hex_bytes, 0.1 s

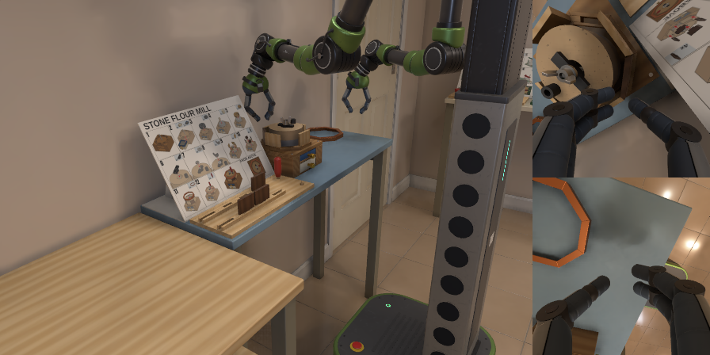R 352 425 1734, 0 100 0, 96 0 -26, 26, tips 0 -22 146, 12 20 147, -12 21 147. L -27 381 1500, 17 99 2, -97 17 -15, 16, tips 0 17 145, 12 -16 147, -12 -16 147. Base. Camera 1387, -1 38 92, 100 3 0

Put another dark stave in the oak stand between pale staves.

800800800800800800CB98008008008008008008008008007FD7E57647A17FF800D9F800800800800800800800800800800800800
